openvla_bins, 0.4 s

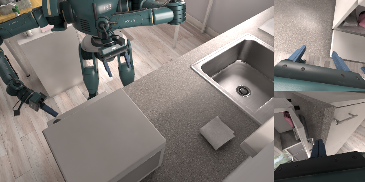R -384 109 957, 78 59 20, -46 34 82, 1. L -78 -96 924, 28 86 43, -84 44 -33, 88. Base. Camera 848, -2 -61 -79

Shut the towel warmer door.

145 149 113 128 128 128 12 169 92 149 140 121 132 204 128 128 128
